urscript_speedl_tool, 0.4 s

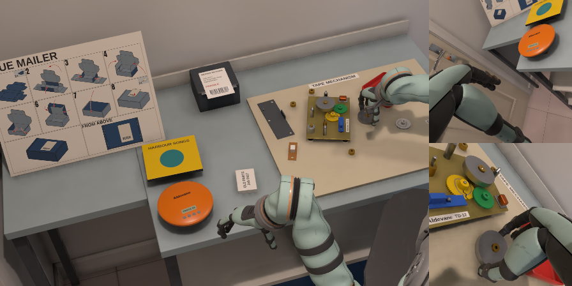R 317 1200 1246, 0 100 0, -33 0 94, 32, tips 12 10 104, 13 72 106, 5 37 53. L -16 1028 739, 0 100 0, 92 0 -40, 81, tips 13 10 103, 18 -89 104, 3 -89 105. Base. Camera 1222, -6 71 70, 100 8 0

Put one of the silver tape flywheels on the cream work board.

speedl(in_tool([0.000, 0.000, 0.000, 0.00, 0.00, 0.00]), a=5) # right
rq_move(113) # right
set_thumb([-0.001, -0.016, 0.000]) # right
set_index([0.000, 0.009, 0.000]) # right
set_middle([0.000, 0.000, 0.016]) # right
speedl(in_tool([0.000, 0.000, 0.000, 0.00, 0.00, 0.00]), a=5) # left
rq_move(0) # left
set_thumb([0.000, 0.000, 0.000]) # left
set_index([0.000, 0.000, 0.000]) # left
set_middle([0.000, 0.000, 0.000]) # left
set_base([0.000, 0.000, 0.000])
